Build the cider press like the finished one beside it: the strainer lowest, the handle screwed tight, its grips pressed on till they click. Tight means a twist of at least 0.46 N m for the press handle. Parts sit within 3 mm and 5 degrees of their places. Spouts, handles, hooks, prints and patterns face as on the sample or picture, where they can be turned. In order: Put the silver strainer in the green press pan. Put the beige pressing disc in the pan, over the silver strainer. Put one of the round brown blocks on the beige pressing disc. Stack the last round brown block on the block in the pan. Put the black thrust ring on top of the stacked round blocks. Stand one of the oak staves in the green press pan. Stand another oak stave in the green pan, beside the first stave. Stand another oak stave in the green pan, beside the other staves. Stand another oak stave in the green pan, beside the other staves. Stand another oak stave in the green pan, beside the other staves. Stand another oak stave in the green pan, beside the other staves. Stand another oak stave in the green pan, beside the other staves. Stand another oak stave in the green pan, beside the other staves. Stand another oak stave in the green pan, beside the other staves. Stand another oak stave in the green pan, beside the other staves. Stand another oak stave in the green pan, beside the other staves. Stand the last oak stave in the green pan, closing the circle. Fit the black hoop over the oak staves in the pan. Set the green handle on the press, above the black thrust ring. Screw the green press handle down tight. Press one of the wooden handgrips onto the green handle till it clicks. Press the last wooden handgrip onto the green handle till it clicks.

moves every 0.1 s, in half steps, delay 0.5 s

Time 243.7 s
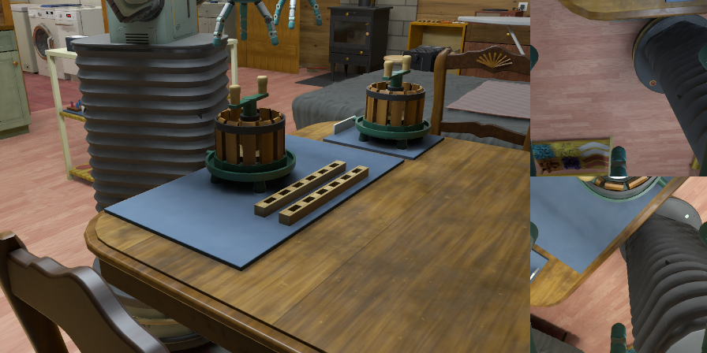C522 R486542577500600499409501542142t500417647i571541646m429541646e455485514 L524541670500600500480500402142t500582647i571459647m429459647e506485738

hold
hold
hold
hold
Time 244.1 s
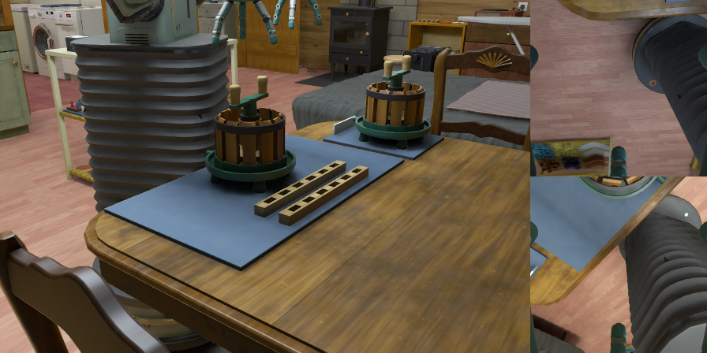C522 R486542577500600500409500542142t500418647i571541646m429541646e455485514 L523541670500600500480500402142t500582647i571459647m429459647e506485738

hold
hold
hold
hold
